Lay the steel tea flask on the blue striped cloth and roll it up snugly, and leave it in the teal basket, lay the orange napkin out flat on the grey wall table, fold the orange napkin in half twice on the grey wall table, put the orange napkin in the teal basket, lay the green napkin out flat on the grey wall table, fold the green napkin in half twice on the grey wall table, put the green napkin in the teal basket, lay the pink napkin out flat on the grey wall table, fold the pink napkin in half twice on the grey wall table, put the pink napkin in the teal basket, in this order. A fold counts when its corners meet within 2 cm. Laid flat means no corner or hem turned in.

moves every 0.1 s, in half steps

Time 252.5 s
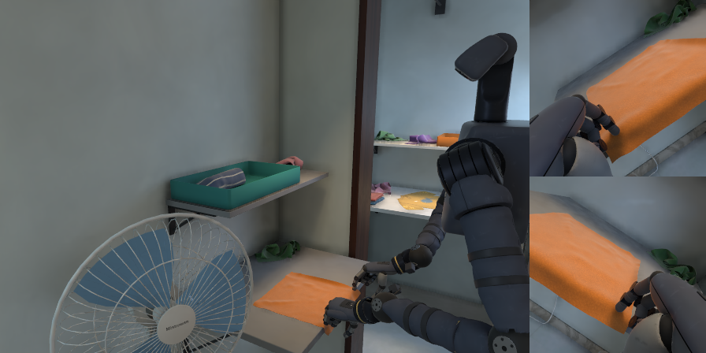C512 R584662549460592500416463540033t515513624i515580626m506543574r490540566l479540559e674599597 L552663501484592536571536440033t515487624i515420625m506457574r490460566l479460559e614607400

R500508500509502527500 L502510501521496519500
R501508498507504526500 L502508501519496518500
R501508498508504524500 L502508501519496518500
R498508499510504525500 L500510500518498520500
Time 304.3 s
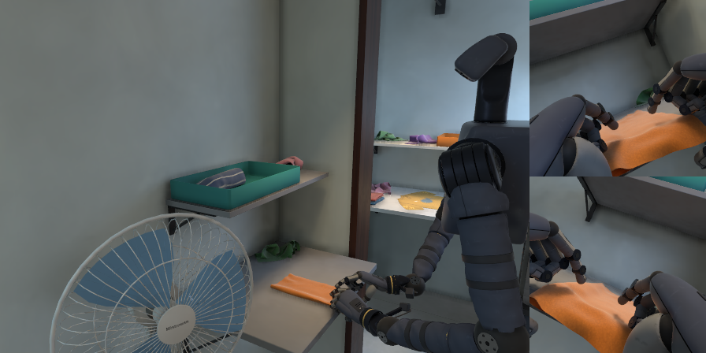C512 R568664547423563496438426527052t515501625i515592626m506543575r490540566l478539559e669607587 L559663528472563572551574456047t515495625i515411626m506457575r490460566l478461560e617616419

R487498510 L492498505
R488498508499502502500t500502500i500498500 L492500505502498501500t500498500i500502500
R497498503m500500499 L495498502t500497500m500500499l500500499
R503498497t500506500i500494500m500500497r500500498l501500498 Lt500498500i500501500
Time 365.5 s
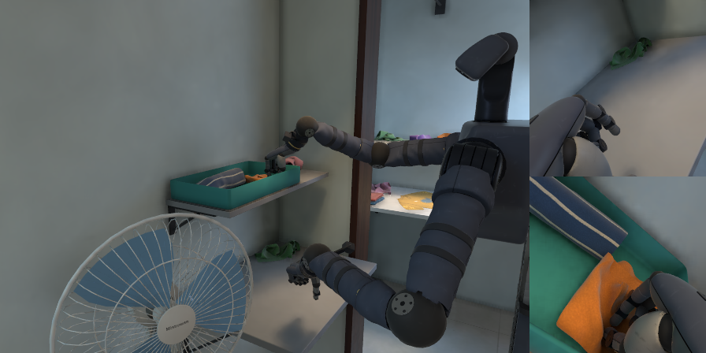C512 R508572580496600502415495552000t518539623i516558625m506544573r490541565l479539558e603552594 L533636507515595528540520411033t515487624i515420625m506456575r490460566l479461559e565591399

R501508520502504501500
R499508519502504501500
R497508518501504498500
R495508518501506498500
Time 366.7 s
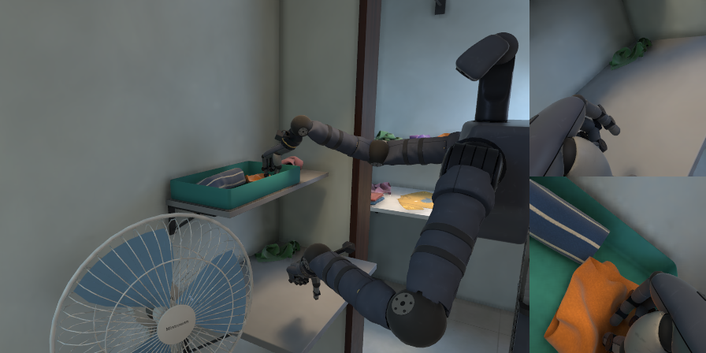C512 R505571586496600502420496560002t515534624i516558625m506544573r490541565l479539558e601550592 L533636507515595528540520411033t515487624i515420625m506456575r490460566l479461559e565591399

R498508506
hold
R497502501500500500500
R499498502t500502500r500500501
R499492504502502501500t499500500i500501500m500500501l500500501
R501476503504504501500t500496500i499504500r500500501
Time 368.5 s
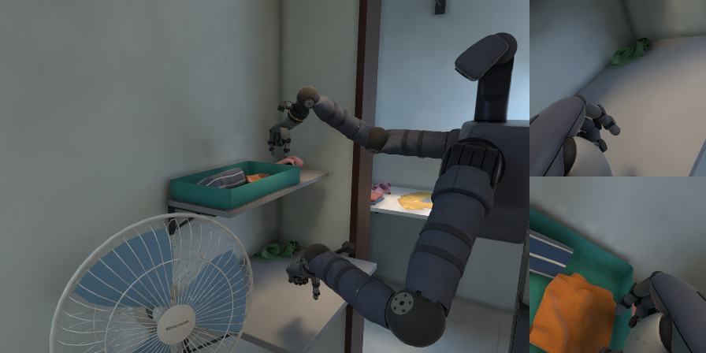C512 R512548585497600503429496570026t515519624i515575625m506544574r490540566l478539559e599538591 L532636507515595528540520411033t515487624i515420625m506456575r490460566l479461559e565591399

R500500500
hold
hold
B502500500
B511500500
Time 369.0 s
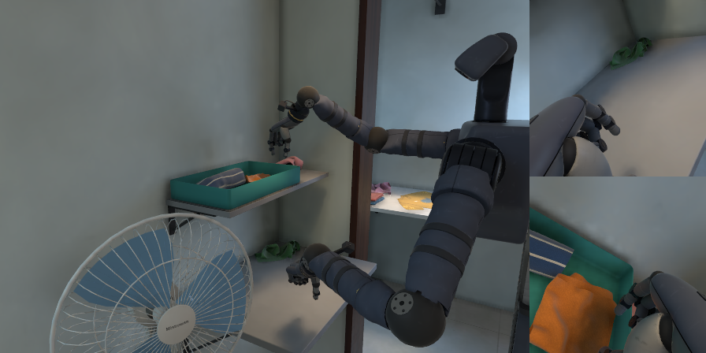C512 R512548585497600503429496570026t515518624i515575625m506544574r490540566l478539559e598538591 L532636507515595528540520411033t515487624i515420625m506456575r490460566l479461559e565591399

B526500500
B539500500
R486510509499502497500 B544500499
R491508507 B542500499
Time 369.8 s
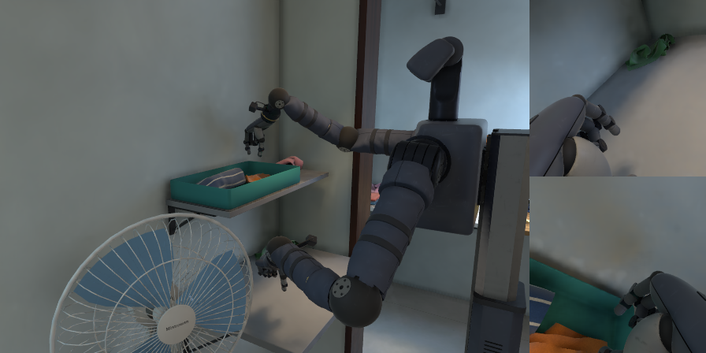C512 R490549598498600503430497571026t515518624i515575625m506544574r490540566l478539559e578538604 L511637521515595528540519411033t515487624i515420625m506456575r490460566l479461559e544591411

hold
hold
hold
hold
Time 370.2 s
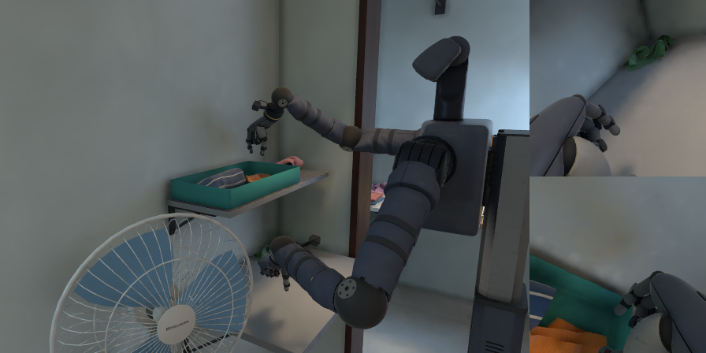C512 R491548598497600503430496571026t515518624i515575625m506544574r490540566l478539559e578538603 L512636520515595528540520411033t515487624i515420625m506456575r490460566l479461559e544591411

hold
hold
hold
R499512502501496487500t500498500i500502500
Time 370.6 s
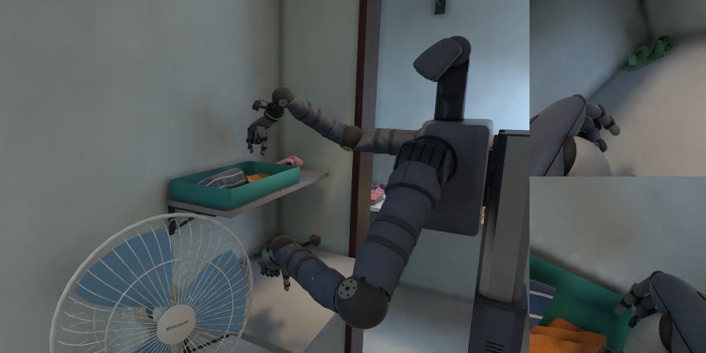C512 R492548597497600503430496571026t515518624i515575625m506544574r490540566l478539559e578538603 L512636520515595528540520411033t515487624i515420625m506456575r490460566l479461559e544591411

R500524504501494477500t500497500i500504500
R502526501500492472500t500495500i500505500
R504524501500492472500t500497500
R504522501502492473500t500495500i500505500
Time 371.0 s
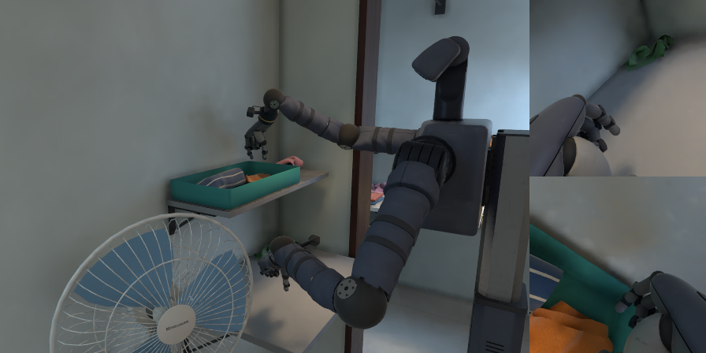C512 R493553598517599503426510567033t514514624i515579625m506544574r490540566l478539559e575535599 L512636520515595528540520411033t515487624i515420625m506456575r490460566l479461559e544591411

R503524503502494473500i500503500
R499524504502494473500t501495500i500505500
R499524504501492475500
R502522501500494483500e493484480
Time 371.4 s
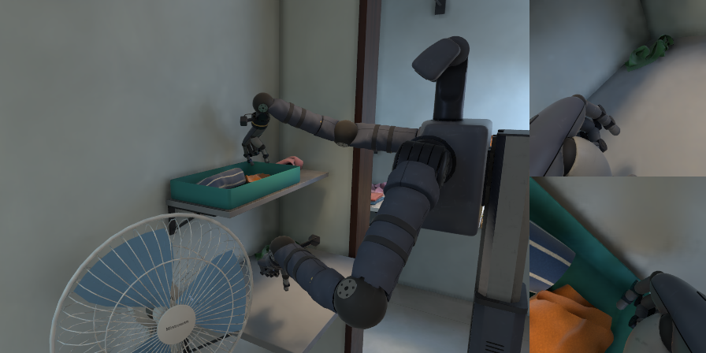C512 R494559599537593506426525563040t515509624i515585625m506544574r490540566l478539559e571532590 L512636520515595528540520411033t515487624i515420625m506456575r490460566l479461559e544591411

R502522501
R503522503t500499500
R502524501e506514511
R500514500e503502508
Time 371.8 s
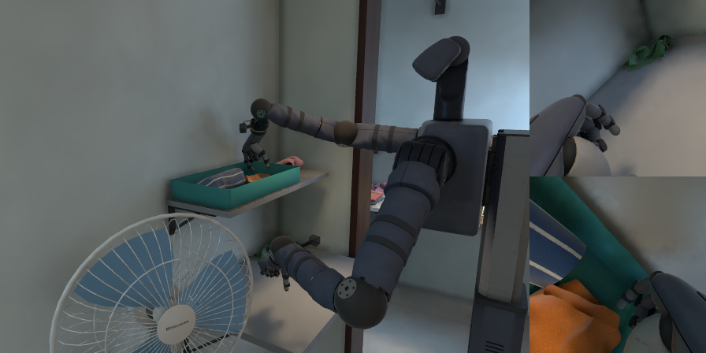C512 R495564599539592507427527562042t515508624i515585625m506544574r490540566l478539559e571532591 L512636520515595528540520411033t515487624i515420625m506456575r490460566l479461559e544591411

hold
hold
hold
hold
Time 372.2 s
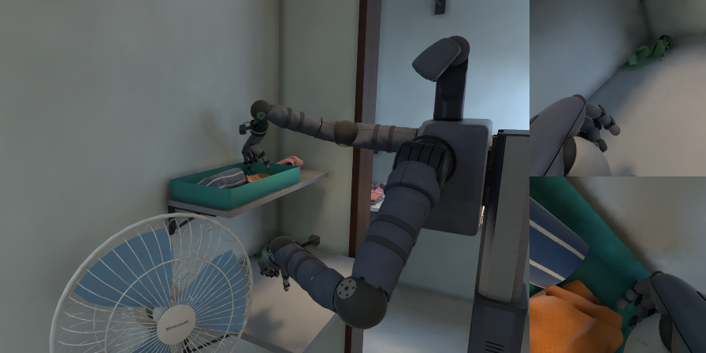C512 R494564599539592506427527562042t515508624i515585625m506544574r490540566l478539559e571532591 L512636520515595528540520411033t515487624i515420625m506456575r490460566l479461559e545591411

R501506503
R502510501
R502512501502502501500
R502512501
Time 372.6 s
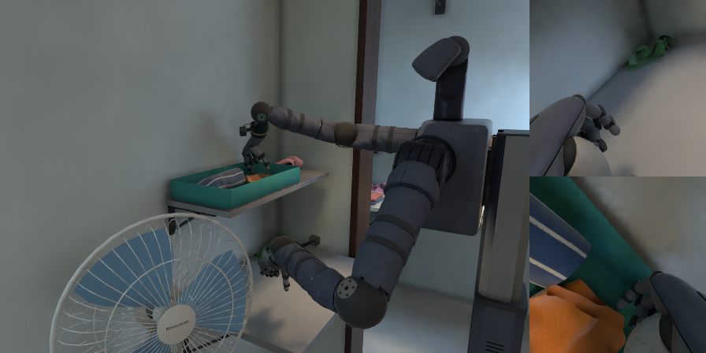C512 R495566599539592507427526563042t515508624i515585625m506544574r490540566l478539559e571533592 L512636520515595528540520411033t515487624i515420625m506456575r490460566l479461559e545591411

R502510501
R502510501
R500512500
R500512500
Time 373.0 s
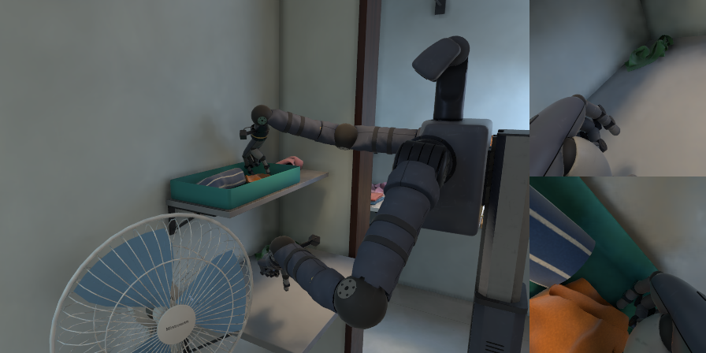C512 R495568599539592507427526563042t515508624i515585625m506544574r490540566l478539559e572535593 L512636520515595528540520411033t515487624i515420625m506456575r490460566l479461559e545591411

R500508500
hold
hold
R503502499t500501500i501498500
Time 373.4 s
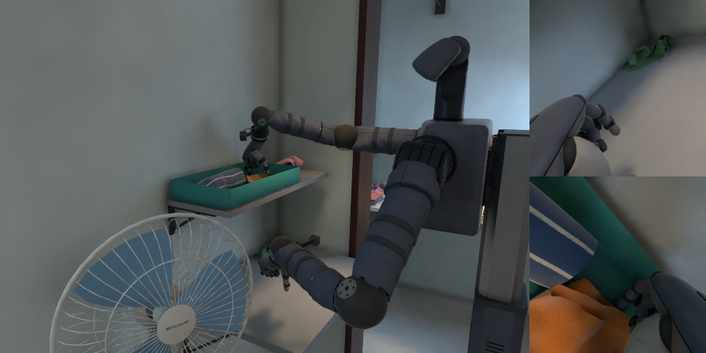C512 R495569599539592507427526563042t515508624i515585625m506544574r490540566l478539559e572536593 L512636520515595528540520411033t515487624i515420625m506456575r490460566l479461559e545591411

R505502498497500497500i501499500
R508502497496498494500t500502500i501498500
R510504495496498494500t500504500i500494500r500500499
R513504494497500492500t500508500i501489500m500500497r500500497l501500498
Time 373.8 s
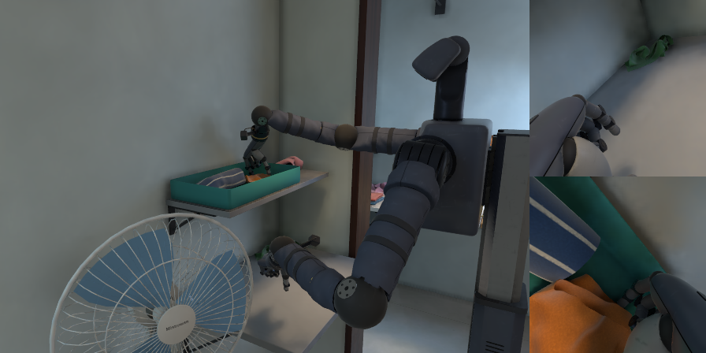C512 R496569598541591506427529562039t515511624i515585625m506544574r490540566l478539559e572536593 L512636520515595528540520411033t515487624i515420625m506456575r490460566l479461559e545591411

R513504494495500492500t500510500i501486500
R511502494495500492500t500508500m500500497r500500497l501500497
R510500495497500492500t500497500i500504500m500500503r500500502l500500502
R510498495496498494500t500496500i500506501r500500502l500500502
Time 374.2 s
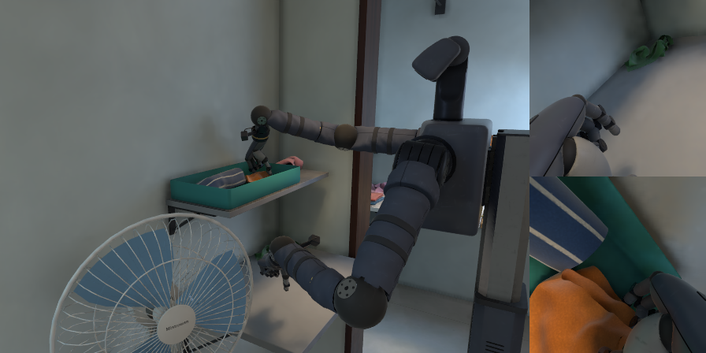C512 R499569597546589503429535561029t515516625i515576625m506544573r490540564l479539558e571536592 L512636520515595528540520411033t515487624i515420625m506456575r490460566l479461559e545591411

R510500495496498494500t500495500i499508501
R511502498496500494500r500500501
R509502499498500495500i500504500
R507498503
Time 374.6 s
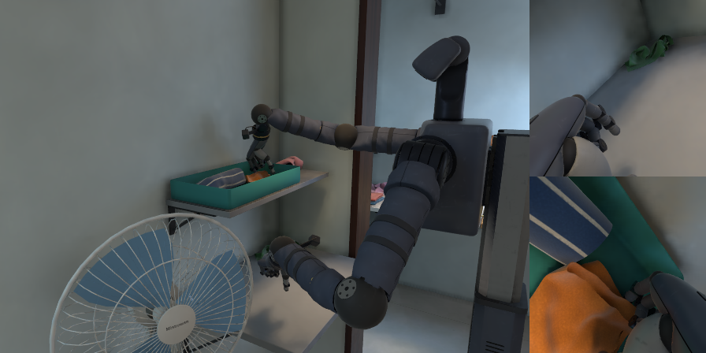C512 R500568596548587502429538560035t515513624i515583626m506544575r490540566l479539559e572535593 L512636520515595528540520411033t515487624i515420625m506456575r490460566l479461559e545591411

R507494503i500500499
R506492500
R505488498i500498500
R503490497i500498500
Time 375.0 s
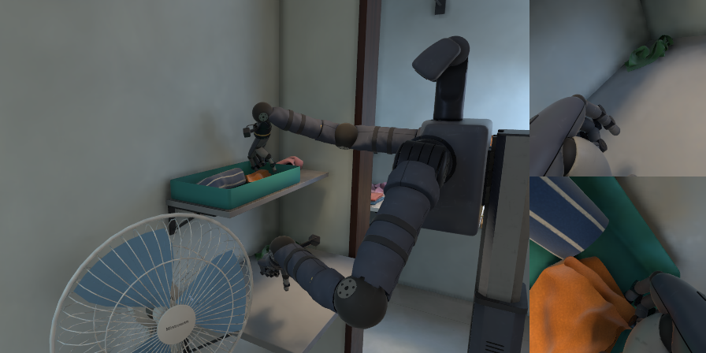C512 R502566596549587502430538560035t515513624i515582625m506544575r490540566l479539559e572535593 L512636520515595528540520411033t515487624i515420625m506456575r490460566l479461559e544591411

hold
hold
hold
hold
hold
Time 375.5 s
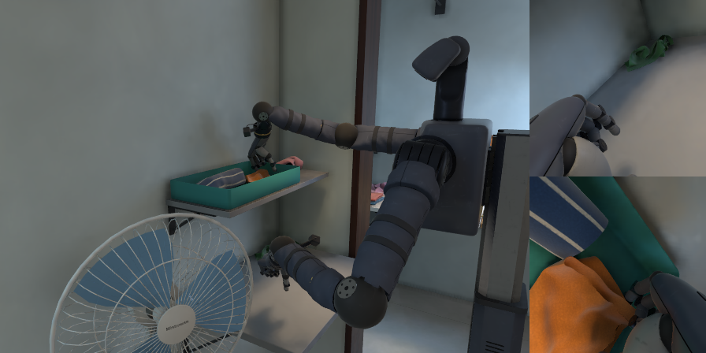C512 R502566596549587502430538560035t515513624i515581625m506544575r490540566l479539559e572534593 L512636520515595528540520411033t515487624i515420625m506456575r490460566l479461559e544591411

R500496500501500498500t500499500
R501492503
R503490503503502497500i500501500
R504490501503502497500t500499500
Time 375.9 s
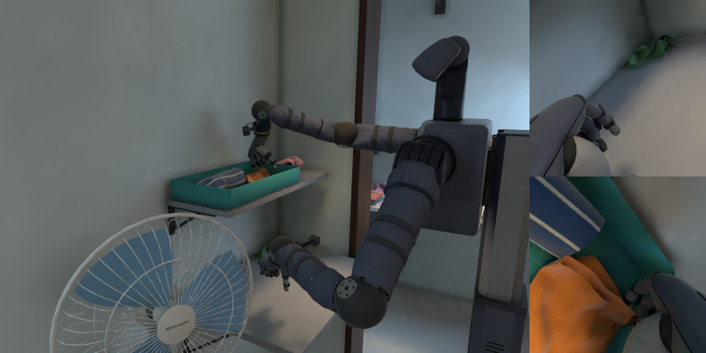C512 R502564596551586503431539561035t515512624i515581625m506544575r490540566l479539559e571533592 L512636520515595528540520411033t515487624i515420625m506456575r490460566l479461559e545591411

R503490499503500497500
R504490501504500495500t500498500i500501500e498484493
R504490501e498482495
R502488501503500497500t500499500e498484493
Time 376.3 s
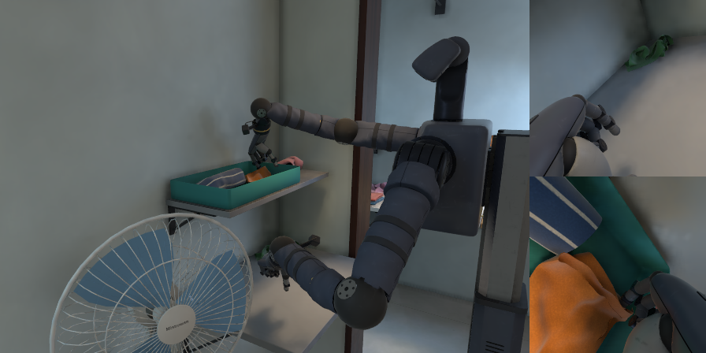C512 R503562597553585505432539562037t515511624i515582625m506544575r490540566l479539559e571530591 L512636520515595528540520411033t515487624i515420625m506456575r490460566l479461559e544592411

R502490501503500497500e497486492
R502492501
hold
R500500500
hold
